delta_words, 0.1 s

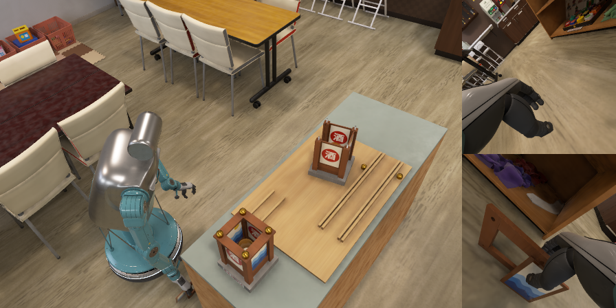R -451 1981 821, -10 99 9, 72 14 -68, 29, tips 15 24 125, 21 68 125, 4 69 125. L -452 1843 1394, 3 100 2, -79 3 -62, 39, tips 15 -20 125, 21 -74 126, 4 -74 126. Base. Camera 2101, -7 73 68, 100 10 0

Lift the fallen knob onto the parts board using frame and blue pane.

R left 1 away 1 close 1t500500499m500500500 L right 0 open 1t500500500i500500500m500500500 B500500500
